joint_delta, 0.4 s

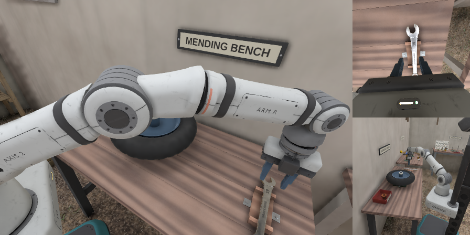R joints 30 58 42 0 80 126, 693 -364 117, -1 1 -100, 41 -91 -1, 42. Torso joints 401. Base. Camera 302 -420 507, 50 65 -58, 81 -58 4

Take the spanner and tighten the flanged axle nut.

R507527497501469506500 B500500500
